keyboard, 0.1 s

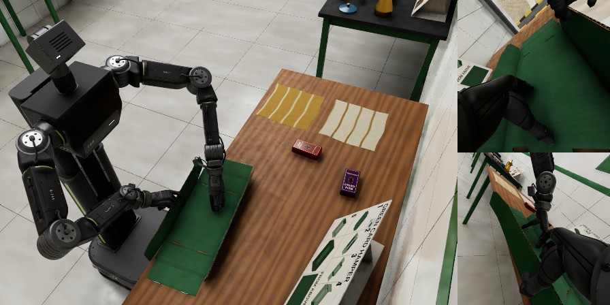R -301 1210 807, 30 95 10, 90 -31 30, 34, tips 13 7 93, 13 72 94, 6 36 62, -8 34 56, -18 33 51. L -142 1260 857, 0 100 0, -2 0 100, 81, tips 12 11 103, 18 -89 104, 4 -89 105, -11 -90 102, -24 -88 86. Base. Camera 2075, -5 75 66, 100 7 0

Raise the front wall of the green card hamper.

R> a1 r4 s1 x1
